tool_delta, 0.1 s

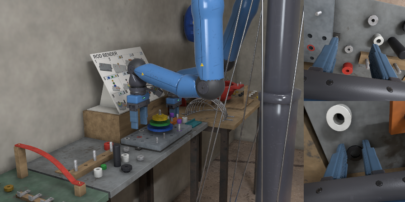R 108 532 1789, 0 100 0, -50 0 -87, 30. L -60 409 1322, 0 100 0, -51 0 -86, 57. Base. Camera 546, -1 23 97, 100 2 0

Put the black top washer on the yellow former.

R500500491500500500470 L500500500 B500500500
